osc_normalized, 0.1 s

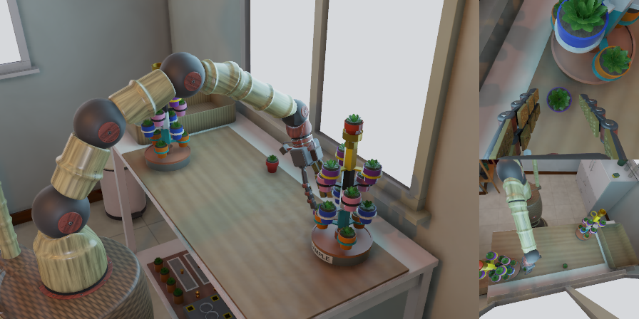R 708 -310 98, -1 -38 -93, -100 1 0, 66. Base. Camera -464 -925 992, 68 54 -50, 61 -79 -2

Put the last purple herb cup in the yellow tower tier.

[0.003, -0.008, -0.058, -0.006, 0.000, 0.000, 0.08, 0.000, 0.000, 0.000]
